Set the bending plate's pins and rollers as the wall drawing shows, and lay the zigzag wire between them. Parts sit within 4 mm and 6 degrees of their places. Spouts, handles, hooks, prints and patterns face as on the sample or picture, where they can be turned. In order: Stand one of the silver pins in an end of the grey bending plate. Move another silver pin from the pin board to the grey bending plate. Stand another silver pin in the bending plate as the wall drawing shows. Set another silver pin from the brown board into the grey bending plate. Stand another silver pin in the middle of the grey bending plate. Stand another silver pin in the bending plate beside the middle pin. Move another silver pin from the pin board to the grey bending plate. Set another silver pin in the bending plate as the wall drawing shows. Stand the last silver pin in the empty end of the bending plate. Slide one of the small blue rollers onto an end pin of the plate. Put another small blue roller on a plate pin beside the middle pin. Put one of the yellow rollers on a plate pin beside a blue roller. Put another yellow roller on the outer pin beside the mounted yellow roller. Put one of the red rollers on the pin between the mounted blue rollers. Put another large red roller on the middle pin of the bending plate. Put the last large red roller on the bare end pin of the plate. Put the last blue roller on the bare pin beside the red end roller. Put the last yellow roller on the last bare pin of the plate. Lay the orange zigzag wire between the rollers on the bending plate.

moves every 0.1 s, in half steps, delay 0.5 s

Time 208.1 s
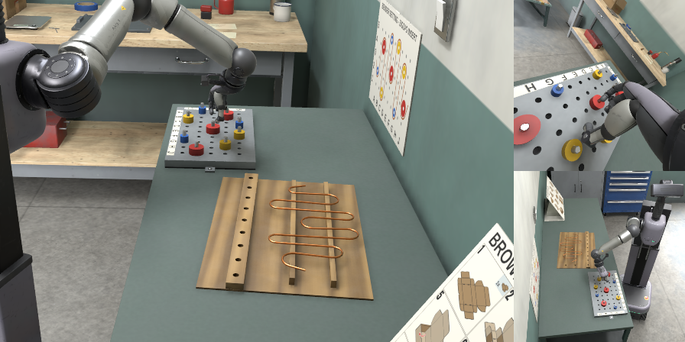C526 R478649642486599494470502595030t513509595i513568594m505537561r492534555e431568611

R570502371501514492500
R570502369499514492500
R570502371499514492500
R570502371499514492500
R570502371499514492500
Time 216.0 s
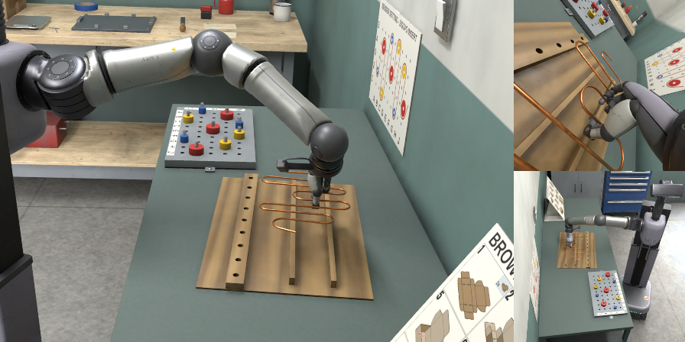C526 R533655548500600498506502600015t514519590i514559592m505536560r492534554e478581562

R443498620
R443498620504496498500
R443498620504496498500
R441498620506496499500
R441500620504494500500
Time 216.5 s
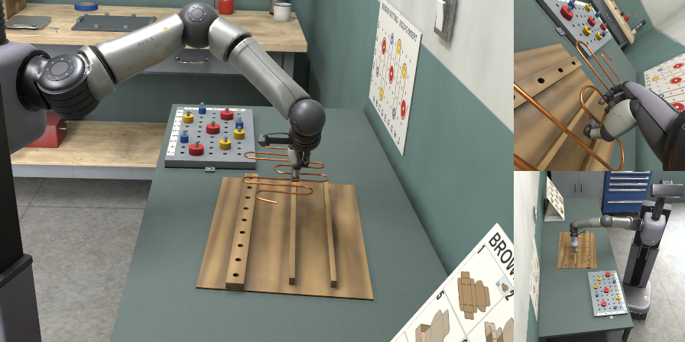C526 R523651569500600501503499600015t514519590i514559592m505536560r492534554e469572578

R441500620504494500500
R443500622504494500500
R443500620
R443498620504498500500
R443498620
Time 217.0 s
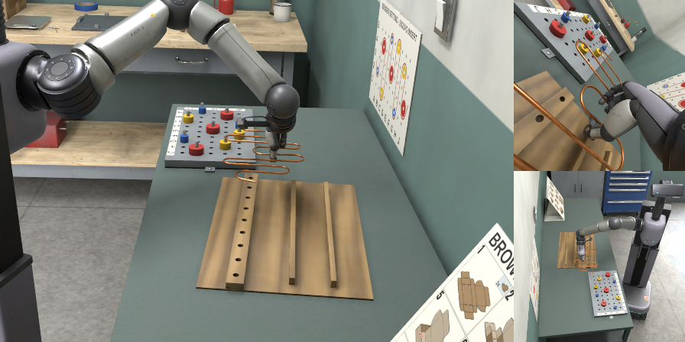C526 R512651594501600504501496600015t514519590i514559592m505536561r492534554e457567592

R441498620
R441498620
R443500620
R446500614
R449502609
